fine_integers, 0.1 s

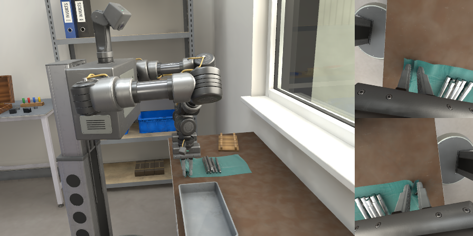R 365 -68 16, 0 0 -100, -99 -13 0, 16. L 347 68 16, 0 0 -100, 99 13 0, 16. Base. Camera 447 -1153 581, -10 95 -29, 99 9 -5
36452,-6843,1591,23657,-20654,53,1582,34747,6821,1576,20724,23588,30,1570,0,0,0

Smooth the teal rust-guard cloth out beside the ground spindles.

36428,-6865,1592,23653,-20653,53,1582,34694,6846,1567,20741,23588,22,1581,9,0,-2
